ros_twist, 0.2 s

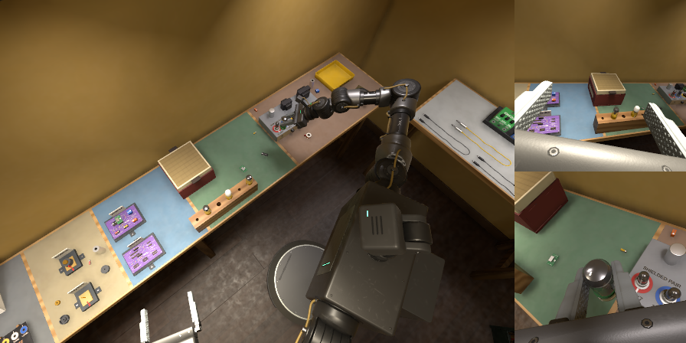R 519 -484 231, 73 25 -63, 32 -95 0, 27. L 468 377 512, 73 -64 -25, -67 -75 -3, 110. Base. Camera 280 246 1279, 20 -37 -91, -88 -47 1

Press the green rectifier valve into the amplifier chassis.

right_twist: {linear: {x: -0.051, y: -0.236, z: -0.018}, angular: {x: 0.00, y: 0.00, z: -0.18}}
right_gripper: {position: 0.001}
left_twist: {linear: {x: 0.000, y: 0.000, z: 0.000}, angular: {x: 0.00, y: 0.00, z: 0.00}}
left_gripper: {position: 0.110}
cmd_vel: {linear: {x: 0.000, y: 0.000}, angular: {z: 0.00}}
